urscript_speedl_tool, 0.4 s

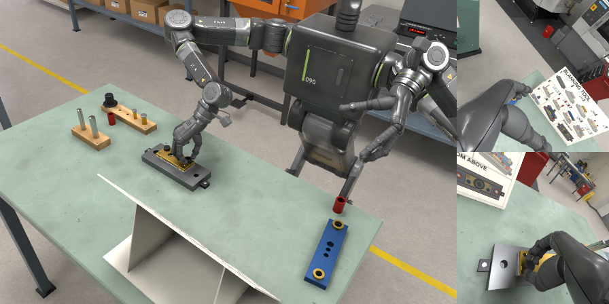R -93 747 880, 1 100 -1, -90 0 -43, 14, tips 15 32 123, 24 60 125, 7 61 125, -10 43 56, -22 42 51. L 293 447 635, -88 47 -4, -25 -40 88, 96, tips 15 12 123, 21 -106 124, 4 -106 125, -13 -107 122, -28 -104 102. Base. Camera 816, 3 63 77, 100 -5 0

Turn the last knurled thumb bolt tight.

speedl(in_tool([0.003, 0.001, 0.002, 0.00, 0.01, 1.86]), a=5) # right
rq_move(255) # right
set_thumb([0.000, 0.000, 0.000]) # right
set_index([0.000, 0.000, 0.000]) # right
set_middle([0.000, 0.000, 0.000]) # right
set_ring([0.000, 0.000, 0.000]) # right
set_little([0.000, 0.000, 0.000]) # right
speedl(in_tool([0.000, -0.003, 0.001, 0.00, 0.00, 0.00]), a=5) # left
rq_move(0) # left
set_thumb([0.000, 0.000, 0.000]) # left
set_index([0.000, 0.000, 0.000]) # left
set_middle([0.000, 0.000, 0.000]) # left
set_ring([0.000, 0.000, 0.000]) # left
set_little([0.000, 0.000, 0.000]) # left
set_base([0.000, 0.000, 0.000])
